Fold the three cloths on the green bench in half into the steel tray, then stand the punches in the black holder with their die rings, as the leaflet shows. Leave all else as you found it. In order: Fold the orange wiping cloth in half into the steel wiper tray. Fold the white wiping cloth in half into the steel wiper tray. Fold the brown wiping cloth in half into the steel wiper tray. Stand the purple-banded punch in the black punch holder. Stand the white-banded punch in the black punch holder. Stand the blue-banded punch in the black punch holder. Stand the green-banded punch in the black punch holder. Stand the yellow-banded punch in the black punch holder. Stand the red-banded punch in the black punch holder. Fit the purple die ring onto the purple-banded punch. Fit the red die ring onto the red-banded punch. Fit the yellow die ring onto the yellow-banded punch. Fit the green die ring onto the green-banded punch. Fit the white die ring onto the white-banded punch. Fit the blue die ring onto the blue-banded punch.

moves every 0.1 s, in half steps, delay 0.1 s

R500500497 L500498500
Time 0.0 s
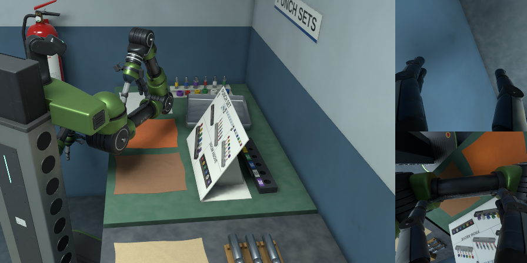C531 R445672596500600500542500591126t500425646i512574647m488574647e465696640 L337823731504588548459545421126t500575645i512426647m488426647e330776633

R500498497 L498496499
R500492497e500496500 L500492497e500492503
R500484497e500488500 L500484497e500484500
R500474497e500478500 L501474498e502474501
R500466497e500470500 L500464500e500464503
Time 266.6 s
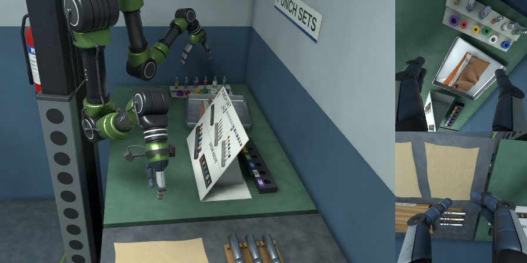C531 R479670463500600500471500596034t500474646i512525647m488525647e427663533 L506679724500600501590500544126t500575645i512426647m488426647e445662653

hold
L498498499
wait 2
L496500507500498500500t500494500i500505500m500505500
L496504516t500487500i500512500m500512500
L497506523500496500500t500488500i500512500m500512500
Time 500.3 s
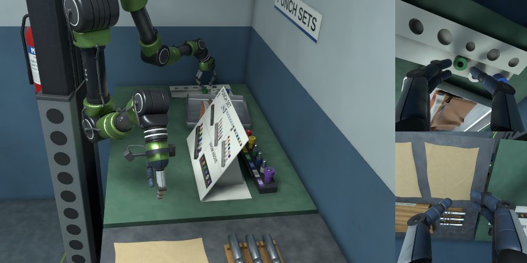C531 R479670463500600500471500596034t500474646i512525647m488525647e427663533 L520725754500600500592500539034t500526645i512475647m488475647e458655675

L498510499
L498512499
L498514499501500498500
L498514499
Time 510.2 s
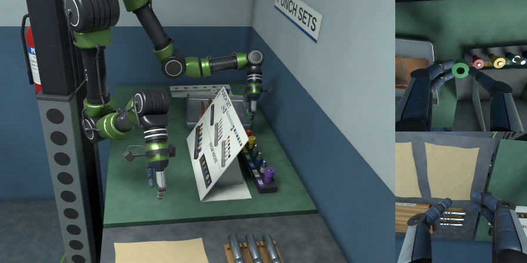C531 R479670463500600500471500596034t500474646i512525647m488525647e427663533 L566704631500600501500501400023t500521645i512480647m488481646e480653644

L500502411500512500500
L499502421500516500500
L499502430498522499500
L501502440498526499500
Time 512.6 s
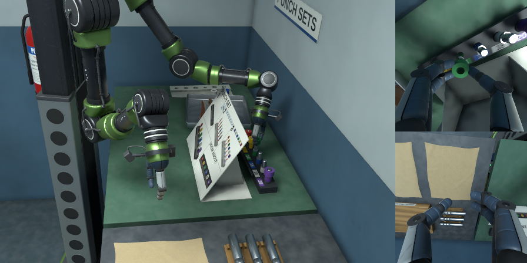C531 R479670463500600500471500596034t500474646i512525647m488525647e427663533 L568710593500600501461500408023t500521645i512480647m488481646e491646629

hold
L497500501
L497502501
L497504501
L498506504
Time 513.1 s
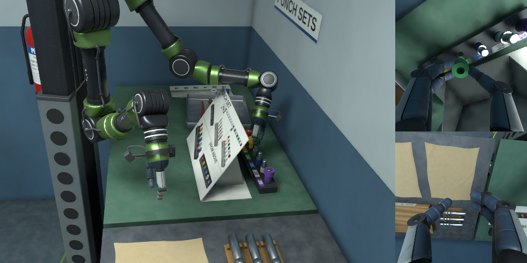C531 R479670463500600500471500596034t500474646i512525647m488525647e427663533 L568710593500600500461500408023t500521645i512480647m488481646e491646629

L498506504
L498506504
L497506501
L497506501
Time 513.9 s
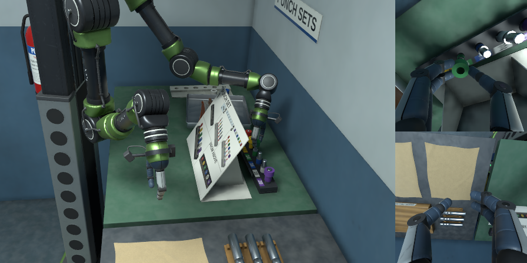C531 R479670463500600500471500596034t500474646i512525647m488525647e427663533 L568713594500600501461500408023t500521645i512480647m488481646e491645629

L499506502
L497506501
L497506501
L497506501
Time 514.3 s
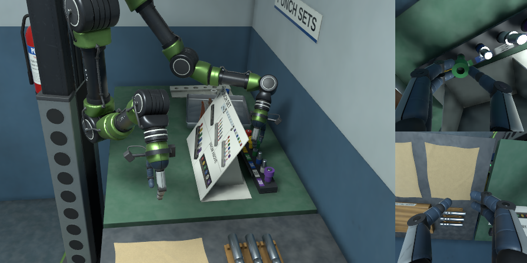C531 R479670463500600500471500596034t500474646i512525647m488525647e427663533 L568714594500600500461500408023t500521645i512480647m488481646e491645629

L497506501
L497506501
L497506501
L497506501
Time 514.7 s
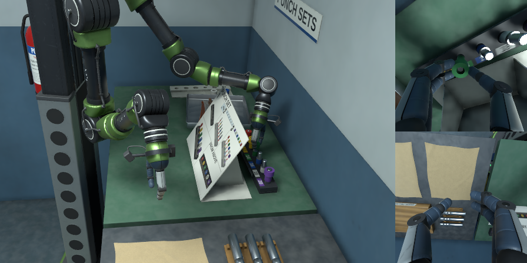C531 R479670463500600500471500596034t500474646i512525647m488525647e427663533 L568715594500600501461500408023t500521645i512480647m488481646e492645629

L499506502
L499506502
L499506502
L497506501
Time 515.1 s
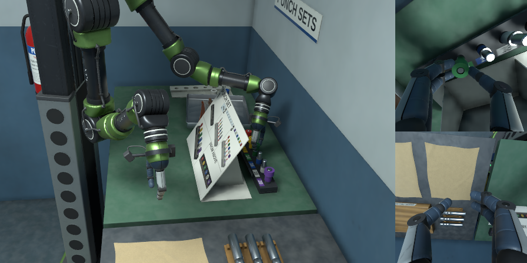C531 R479670463500600500471500596034t500474646i512525647m488525647e427663533 L568717594500600501461500408023t500521645i512480647m488481646e492645629

L497506501
L497506501
L497506501
L497506501
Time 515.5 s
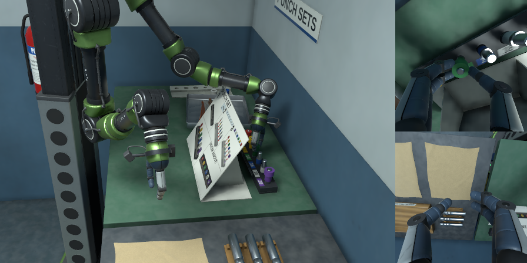C531 R479670463500600500471500596034t500474646i512525647m488525647e427663533 L568718594500600500461500408023t500521645i512480647m488481646e492645629

L496508503
L497498501
hold
hold
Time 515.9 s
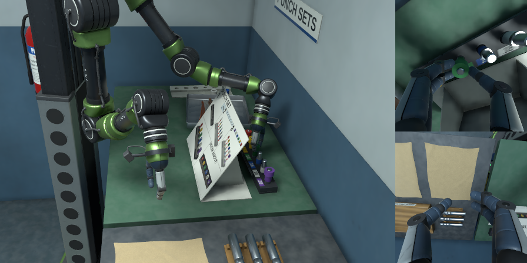C531 R479670463500600500471500596034t500474646i512525647m488525647e427663533 L568718594500600500461500408023t500521645i512480647m488481646e492644629

hold
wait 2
Lt500494498i500505499m500504499
Lt500499500i500501500m500501500
Lt500502500i500499500m500499500
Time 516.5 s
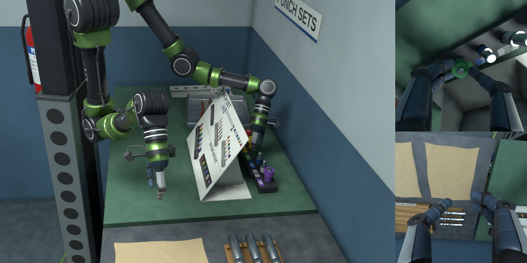C531 R479670463500600500471500596034t500474646i512525647m488525647e427663533 L568718593500600501461500408023t500521645i512480647m488481646e492645629

Lt500503500i500497500m500497500
Lt500503500i500497500m500497500
hold
Lt500501500i500498500m500498500
Lm500498500
Lt500501500
hold
Lm500499500
hold
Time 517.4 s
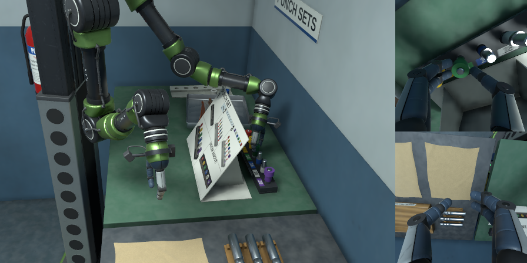C531 R479670463500600500471500596034t500474646i512525647m488525647e427663533 L568718593500600501461500408033t500526645i512476647m488476647e492645629

hold
L498492504
L498484504
L498476504
L497472501
L497468501
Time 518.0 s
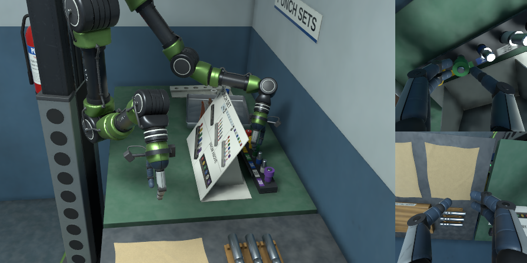C531 R479670463500600500471500596034t500474646i512525647m488525647e427663533 L568716594500600500461500408033t500526645i512476647m488475647e492645629

L497468501
L497470501
L499474502
hold
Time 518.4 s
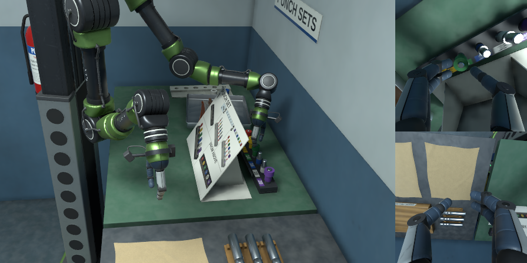C531 R479670463500600500471500596034t500474646i512525647m488525647e427663533 L568711594500600500461500408033t500526645i512476647m488475647e491646629

L497490501
hold
hold
hold
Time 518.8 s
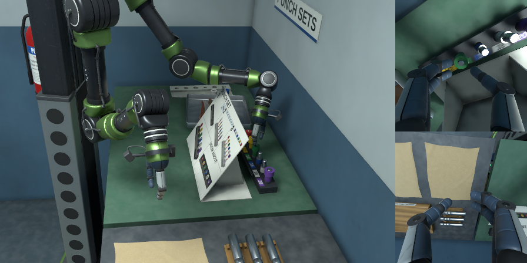C531 R479670463500600500471500596034t500474646i512525647m488525647e427663533 L568709594500600501461500408033t500526645i512476647m488475647e491646629

L498494517500496500500t500503500i500497500m500497500
L496490534500494500500
L495486554498490499500
L494486562498488499500
L492486570500486500500
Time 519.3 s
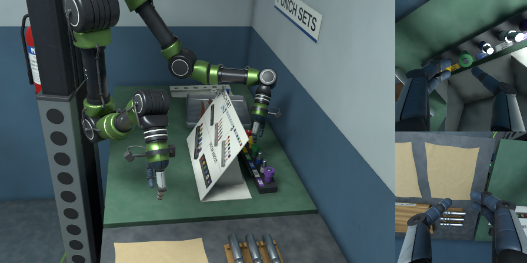C531 R479670462500600500471500596034t500474646i512525647m488525647e427663533 L568708598500600500464500407038t500528645i512473647m488473647e489647631

L493486572500484500500
L492488579500482500500
L492490583500478500500
L491492589500474500500
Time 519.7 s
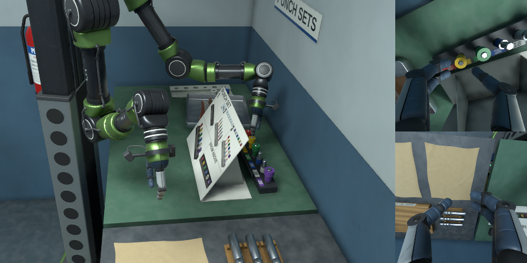C531 R479670463500600500471500596034t500474646i512525647m488525647e427663533 L567706609500600500472500404039t500529645i512473647m488472647e486650636

L491492594500472500500
L491492598500472500500
L492494601502472501500
L490494605502470501500
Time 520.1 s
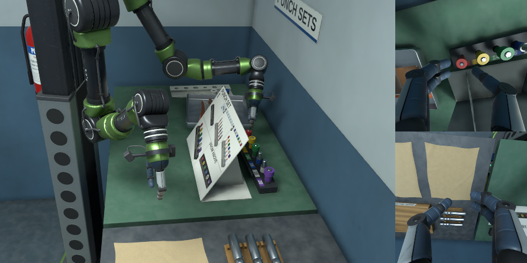C531 R479670463500600500471500596034t500474646i512525647m488525647e427663533 L566705624500600499487499401039t500529645i512473647m488472647e481652642

L487496606502468501500
L486496607500466500500
L486496609500464500500
L485498611501464498500
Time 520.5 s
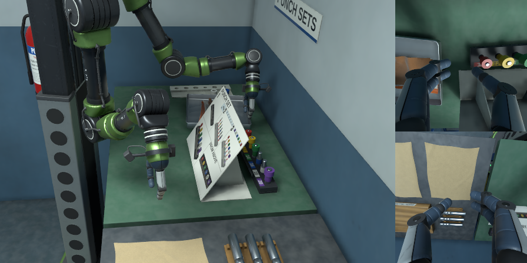C531 R479670463500600500471500596034t500474646i512525647m488525647e427663533 L564704641500600500504500400039t500529645i512473647m488472647e478654647

L482500612503462499500
L481502614502460501500
L481502614500460500500
L478504614500458500500
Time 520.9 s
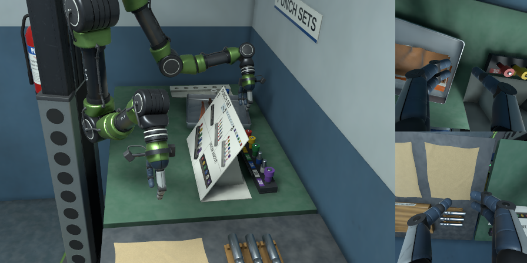C531 R479670463500600500471500596034t500474646i512525647m488525647e427663533 L562705659500600500525500403039t500529645i512473647m488472647e475655652

L477504614500458500500
L475504613503458499500
L473504612503458499500
L469506610502458501500
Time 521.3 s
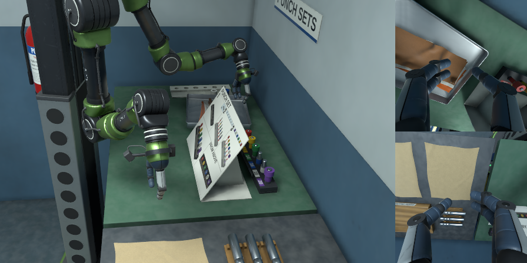C531 R479670463500600500471500596034t500474646i512525647m488525647e427663533 L559705677500600499547499412039t500529645i512473647m488472647e472655658

L469506607500460500500
L466506604500460500500
L462508602501460498500
L459510600503460499500
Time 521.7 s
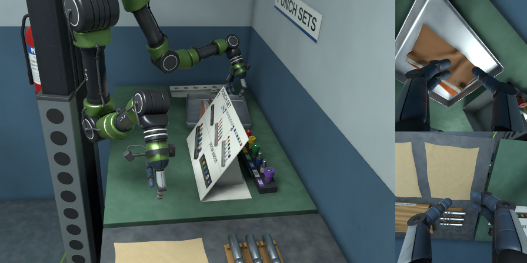C531 R479670463500600500471500596034t500474646i512525647m488525647e427663533 L554706695500600499566500425039t500529645i512473647m488472647e470655662

L456512597502460501500
L455514594502460501500
L454516591502462501500
L455518589500464500500
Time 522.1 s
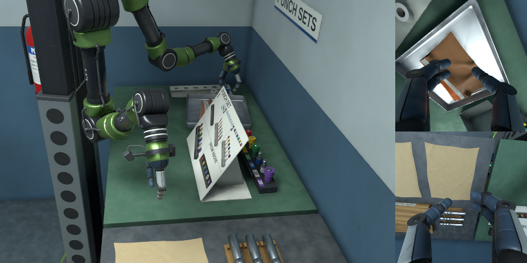C531 R479670463500600500471500596034t500474646i512525647m488525647e427663533 L548709711500600500581500442039t500529645i512473647m488472647e467655666

L457518586500464500500
L459520582501464498500
L462520580503466499500
L466522577502468501500
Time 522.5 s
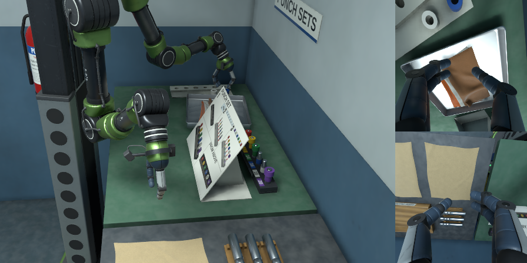C531 R479670463500600500471500596034t500474646i512525647m488525647e427663533 L541712726500600499591500460039t500529645i512473647m488472647e465654671

L469522576502470501500
L471526575502472501500
L475528572503474499500
L476532566500476500500
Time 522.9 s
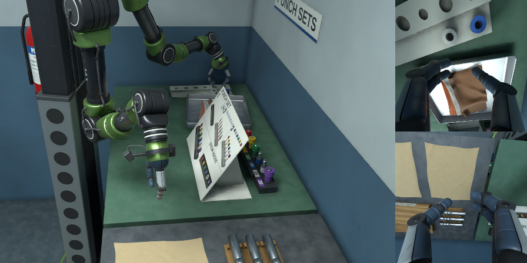C531 R479670463500600500471500596034t500474646i512525647m488525647e427663533 L536716738500600500597500476039t500529645i512473647m488472647e465653676

L479532559500480500500
L486536546500484500500
L490536533503488499500
L493526519503492499500
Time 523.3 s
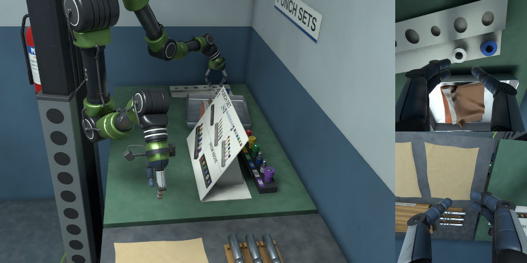C531 R479670463500600500471500596034t500474646i512525647m488525647e427663533 L533722748500600499599500488039t500529645i512473647m488472647e466649682

hold
hold
L498500499
hold
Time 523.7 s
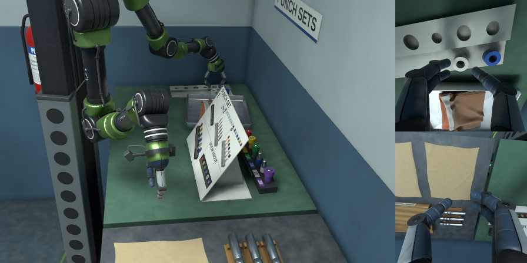C531 R479670463500600500471500596034t500474646i512525647m488525647e427663533 L532725751500600500600500491039t500529645i512473647m488472647e466648684

hold
hold
hold
hold
L499496497
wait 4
L497502496
L497506496
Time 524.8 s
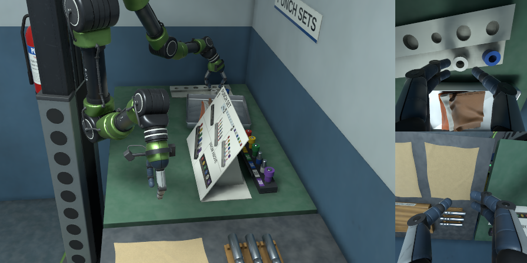C531 R479670463500600500471500596034t500474646i512525647m488525647e427663533 L532725751500600500600500491039t500529645i512473647m488472647e466648684

L497510496
L498512499
L498512499
L498514499
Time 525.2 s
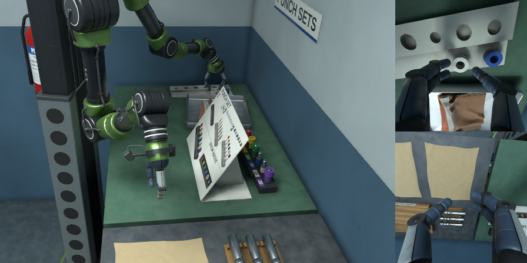C531 R479670463500600500471500596034t500474646i512525647m488525647e427663533 L532727751500600500600500491039t500529645i512473647m488472647e467648684

L498514499
L498512499
L499512497
L499512497500500500500
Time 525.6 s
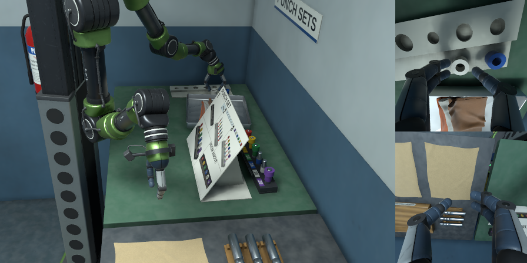C531 R479670463500600500471500596034t500474646i512525647m488525647e427663533 L532730751500600500600500491039t500529645i512473647m488472647e467647685

L497512496
L496512498
L496510498
hold
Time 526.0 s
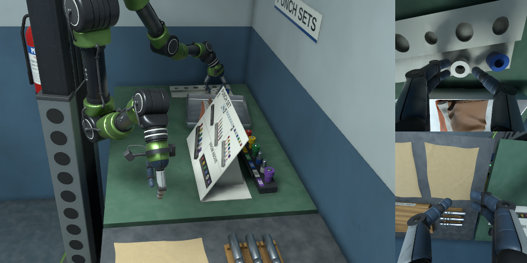C531 R479670463500600500471500596034t500474646i512525647m488525647e427663533 L532732751500600500600500491039t500529645i512473647m488472647e468647685

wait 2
Li500502499m500501500
Lt500495500i500506499m500505500
hold
Li500505500m500505500
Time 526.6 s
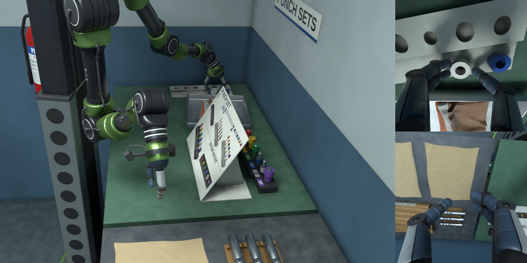C531 R479670463500600500471500596034t500474646i512525647m488525647e427663533 L532733751500600500600500491036t500528645i512475646m488474647e468646686

Li500499500m500505500
Lt500501500m500505500
Lt500496499i500503499m500502499
Lt500491498i500507499m500505498
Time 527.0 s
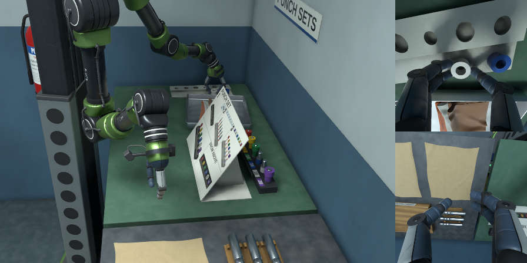C531 R479670463500600500471500596034t500474646i512525647m488525647e427663533 L532733751500600500600500491031t500525646i512476646m488478647e468647686

Lm500504498
Lt500494498i500505499
Lt500493498i500506499m500505499
Lt500492497i500507498m500507498
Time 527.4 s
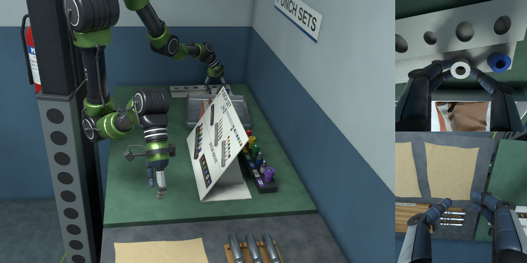C531 R479670463500600500471500596034t500474646i512525647m488525647e427663533 L532733751500600500600500491029t500524645i512477647m488478646e468647686

hold
Lt500491498i500508498
Lt500492498
hold
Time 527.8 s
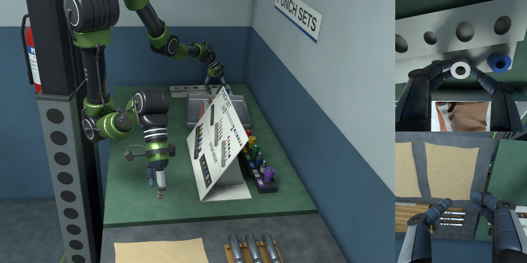C531 R479670463500600500471500596034t500474646i512525647m488525647e427663533 L532733751500600500600500491028t500523645i512477646m488479646e468647686

hold
L498490499
L498484499
L498476499
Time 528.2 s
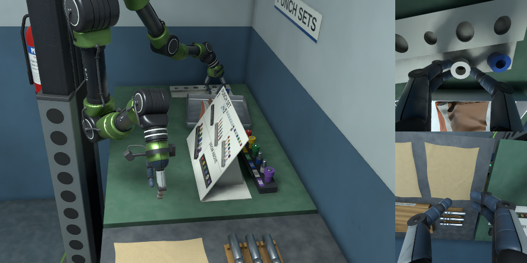C531 R479670463500600500471500596034t500474646i512525647m488525647e427663533 L532732751500600500600500491028t500523645i512477647m488479646e468647686

L499470497
L499466497
L498464499t500490497i500509497m500508498
L498468499t500489497i500510497m500509498
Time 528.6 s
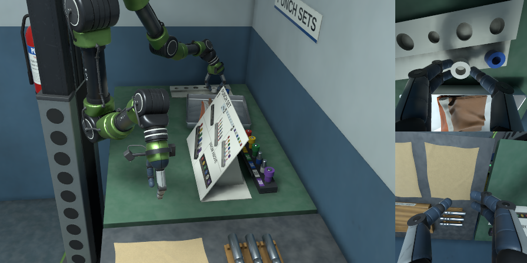C531 R479670463500600500471500596034t500474646i512525647m488525647e427663533 L532728750500600500600500491028t500523645i512477647m488479646e467648684

L498474499t500488496i500511497m500510497
L498482499m500509497
hold
hold
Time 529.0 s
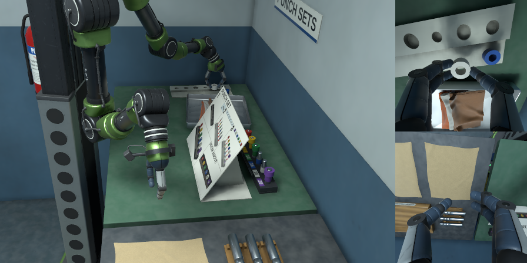C531 R479670463500600500471500596034t500474646i512525647m488525647e427663533 L532724751500600500600500491027t500523645i512478646m488479646e466649683

hold
L501482489498502499500
L502468479498506499500
L505456469500508500500
L507454463500512500500
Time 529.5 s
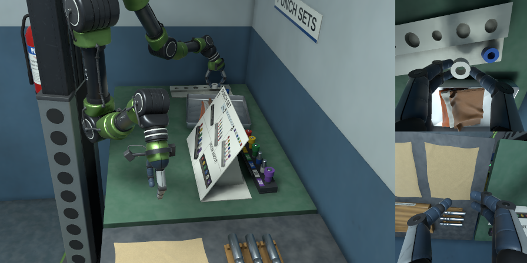C531 R479670463500600500471500596034t500474646i512525647m488525647e427663533 L533722749500600499600500490027t500523645i512478646m488479646e466649682

L510456458500514500500
L513460455500518500500
L518464451500524500500
L521466445500526500500
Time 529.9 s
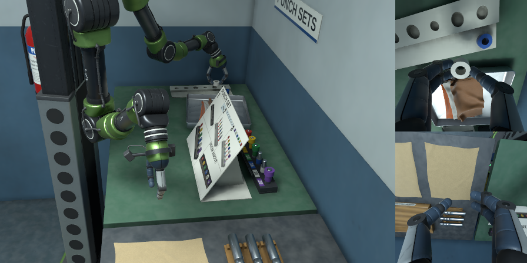C531 R479670463500600500471500596034t500474646i512525647m488525647e427663533 L534716743500600500599500483027t500523645i512478646m488479646e465652678

L525468441500528500500
L528470436498530499500
L530472432498532499500
L531474428498532499500
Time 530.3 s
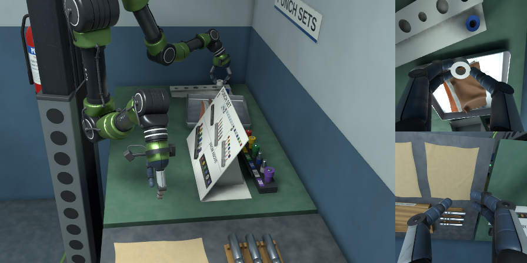C531 R479670463500600500471500596034t500474646i512525647m488525647e427663533 L539711734500600500595500468027t500523645i512478646m488479646e465653674

L532478427500534500500
L532480422500534500500
L533482420500536500500
L533482416500536500500
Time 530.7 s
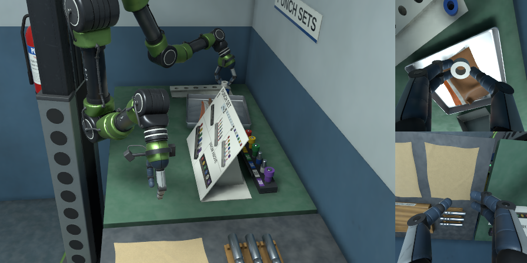C531 R479670463500600500471500596034t500474646i512525647m488525647e427663533 L544707723500600500587500451027t500523645i512478646m488479646e467654671

L532484413500538500500
L532484409498538499500
L532486404498538499500
L533486403498538499500
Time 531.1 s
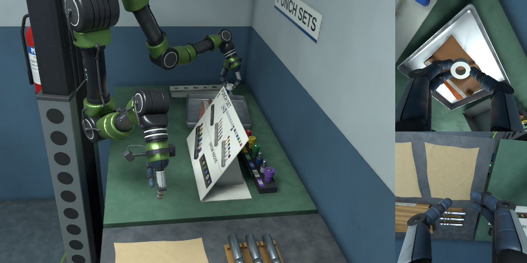C531 R479670463500600500471500596034t500474646i512525647m488525647e427663533 L550705709500600500575500434027t500523645i512478646m488479646e469654667

L532490400500540500500
L531490399500540500500
L529492398500542500500
L526494395498540499500
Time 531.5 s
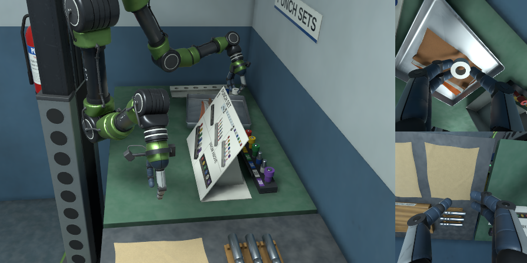C531 R479670463500600500471500596034t500474646i512525647m488525647e427663533 L555704693500600500559500419027t500523645i512478646m488479646e471654662

L525496392497540501500
L523498388497540501500
L521498387500540500500
L519498386500540500500
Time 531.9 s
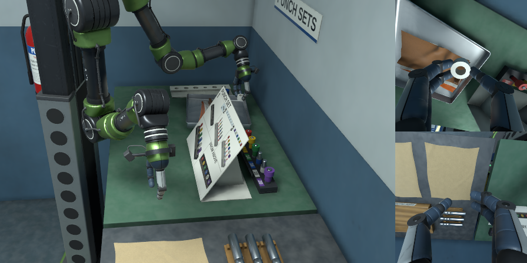C531 R479670463500600500471500596034t500474646i512525647m488525647e427663533 L560703676500600500539500408027t500523645i512478646m488479646e474654658

L517498386500540500500
L515498385498540499500
L514498384498536499500
L511498385498528499500
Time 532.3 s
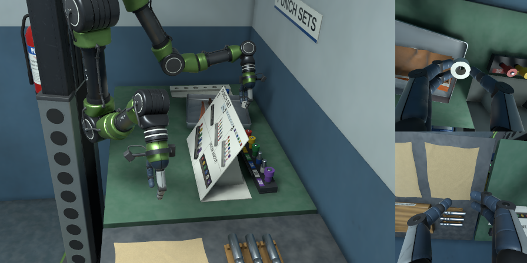C531 R479670463500600500471500596034t500474646i512525647m488525647e427663533 L563703657500600500517500401027t500523645i512478646m488479646e477654652

L508498386500522500500
L505498388500516500500t500489497i500512496
L504500390500512500500
L504502390498510499500
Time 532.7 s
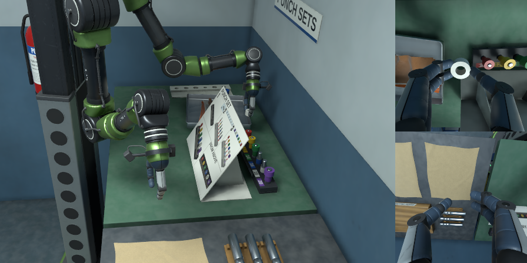C531 R479670463500600500471500596034t500474646i512525647m488525647e427663533 L565703639500600500503500400027t500523645i512478646m488479646e479653646

L503502392498510499500
L503502392498510499500
L506502395498512499500
L507502396498512499500
